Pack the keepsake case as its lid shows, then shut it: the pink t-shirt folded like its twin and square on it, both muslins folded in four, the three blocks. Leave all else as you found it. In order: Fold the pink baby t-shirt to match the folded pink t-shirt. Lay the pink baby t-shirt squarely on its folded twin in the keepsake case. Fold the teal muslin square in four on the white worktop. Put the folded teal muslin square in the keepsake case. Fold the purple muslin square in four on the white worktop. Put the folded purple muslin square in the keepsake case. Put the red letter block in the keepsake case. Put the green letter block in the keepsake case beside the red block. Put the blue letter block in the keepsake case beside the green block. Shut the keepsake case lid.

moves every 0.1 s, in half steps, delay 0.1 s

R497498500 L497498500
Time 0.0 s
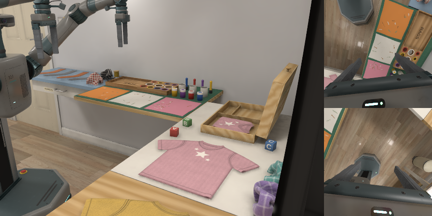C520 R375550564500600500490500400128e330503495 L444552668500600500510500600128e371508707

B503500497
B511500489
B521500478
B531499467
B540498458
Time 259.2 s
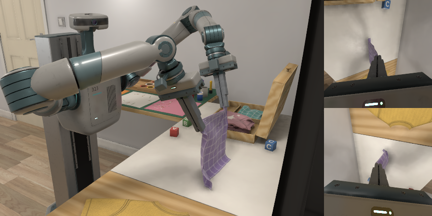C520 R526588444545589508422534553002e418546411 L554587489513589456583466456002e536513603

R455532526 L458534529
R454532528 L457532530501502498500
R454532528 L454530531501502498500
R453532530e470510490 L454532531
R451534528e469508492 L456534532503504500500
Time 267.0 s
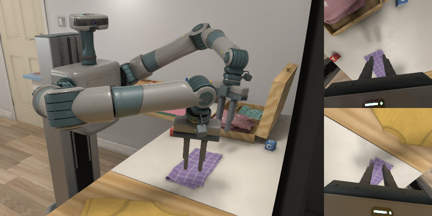C520 R522618442498598520401496510033e439557416 L557610500487599491562501422033e546530590

R489488512492462491500 L501466566502538484500
R488488513493462490500 L500466570502538484504
R488490513493464490500 L501470576502538484500
R488490513492464491504 L502472577504538485500
R488492513492462491500e496492499 L506476579504538485500
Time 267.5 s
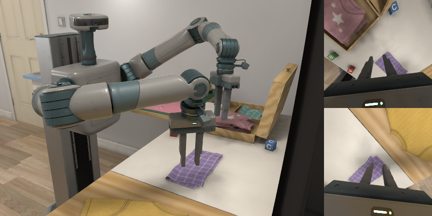C520 R520616444500599513402503482033e437557415 L557603514497600494537496407037e545525604

R490492513492462491500 L507476580504538485503
R489494514492462491500 L509480582502538484500
R490496513494462491500 L510482580502538487500
R490498513495460494500 L513486580506538489500
R489502512495460496500 L516486579508540493500e496508562
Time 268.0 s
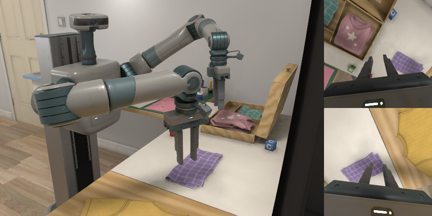C520 R518615447504600508411507454037e435556414 L559599531507600495508495400040e544524621

R490506513496458499500 L519488582509542494500
R490508513496458499500 L521488583511542496503
R490512513497458498500 L524490585511542496500
R490514513497458498500 L525492586511542496500
R492518511496456499500e507510500 L527494588511542496500
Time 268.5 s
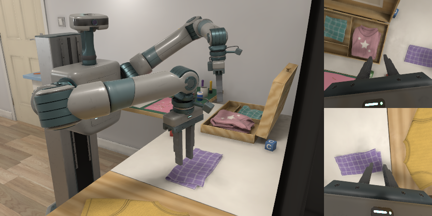C520 R516617450504600506430507429037e435558414 L564597549510599499477502403043e543528635

R493518510496460499500e509508502 L527494585511540496500
R494512508497472500500 L519496562510528497500
hold
L501498508
L500498500500500500500
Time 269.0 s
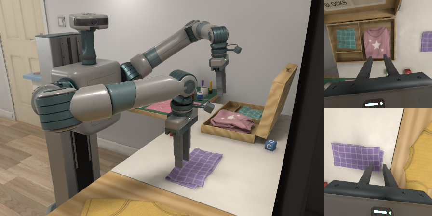C520 R515620451502600504448505415037e436559414 L569596563512599503456508411043e542531644

hold
hold
L497498500
hold
R497498498 L494498498
hold
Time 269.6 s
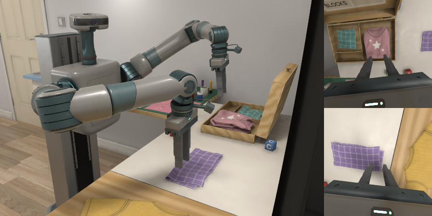C520 R515620451502600505448505415037e436559414 L569596563512599503456508410043e542531644

hold
hold
hold
R520514497497498500488
R540528493497498500463
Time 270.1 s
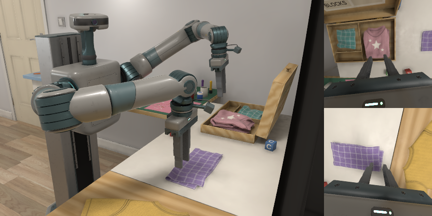C520 R516620451502600504448505415026e436559414 L569596562512599503456508410043e542531644

R556540489496500502500 L500498500
R562542487496500502500
R562542487493500502500
R557540488
R540538490
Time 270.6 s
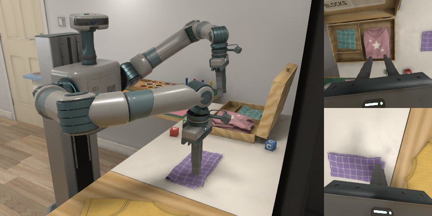C520 R529629448500600501448501415000e448564419 L569596562512599503456508410043e542531644

R521534496497500500500
R507534498
R500530497
R496520492
R491508488
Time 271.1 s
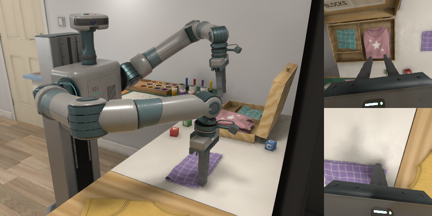C520 R532637447499600500448500415000e451567420 L569596562512599502456508410043e542531644

R488502483
R486500482
R486500482e486498492
R486498482
R488488489
